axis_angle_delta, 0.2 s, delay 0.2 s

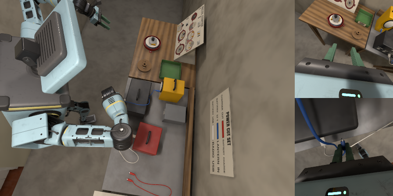R 388 -93 854, 18 -8 -98, -46 -89 -1, 11. L 438 418 1089, 70 -14 -70, -20 -98 0, 45. Base. Camera 378 -464 1912, 20 34 -92, 96 -27 11

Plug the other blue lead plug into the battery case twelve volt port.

right position: 1.5 -0.7 -0.5; rotation: 0.22 -0.93 0.31 0.2; gripper: 0.0
left position: 0.0 0.0 0.0
base: 0.0 0.0 0.0
